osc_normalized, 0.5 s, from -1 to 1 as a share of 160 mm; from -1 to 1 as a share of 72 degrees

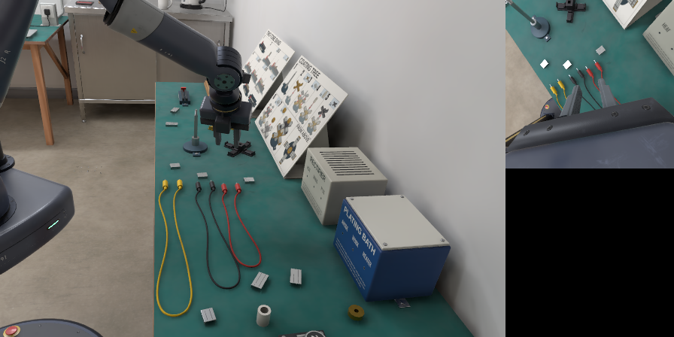R 408 423 177, -11 42 -90, 97 23 -1, 34. Base. Camera 767 -403 604, -29 83 -48, 92 37 9

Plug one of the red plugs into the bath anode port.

[0.076, 0.213, -0.523, 0.046, 0.023, 0.219, 0.38, 0.000, 0.000, 0.000]
